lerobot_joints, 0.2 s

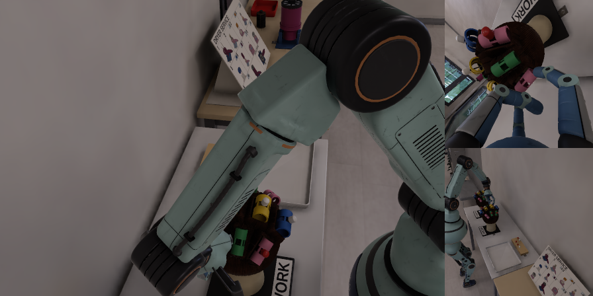R joints -29 24 113 -38 72 35, 366 52 231, -7 -67 -73, 94 21 -29, 51, tips 0 29 102, 30 19 147, -32 18 147. Torso joints 307. Base. Camera 223 491 867, 21 -73 -65, -97 -23 -5
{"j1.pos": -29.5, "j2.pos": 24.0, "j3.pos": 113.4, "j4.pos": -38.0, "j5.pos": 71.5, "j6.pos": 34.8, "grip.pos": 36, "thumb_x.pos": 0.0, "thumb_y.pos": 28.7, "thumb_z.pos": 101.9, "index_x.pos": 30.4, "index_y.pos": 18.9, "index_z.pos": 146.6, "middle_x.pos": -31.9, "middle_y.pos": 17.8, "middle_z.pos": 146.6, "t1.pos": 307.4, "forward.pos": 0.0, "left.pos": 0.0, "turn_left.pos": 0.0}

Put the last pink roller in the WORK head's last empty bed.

{"j1.pos": -28.1, "j2.pos": 23.1, "j3.pos": 113.6, "j4.pos": -36.3, "j5.pos": 70.2, "j6.pos": 33.7, "grip.pos": 25, "thumb_x.pos": 0.0, "thumb_y.pos": 28.7, "thumb_z.pos": 101.9, "index_x.pos": 25.5, "index_y.pos": 18.3, "index_z.pos": 145.7, "middle_x.pos": -26.2, "middle_y.pos": 17.3, "middle_z.pos": 145.6, "t1.pos": 307.4, "forward.pos": 0.0, "left.pos": -0.1, "turn_left.pos": 0.0}
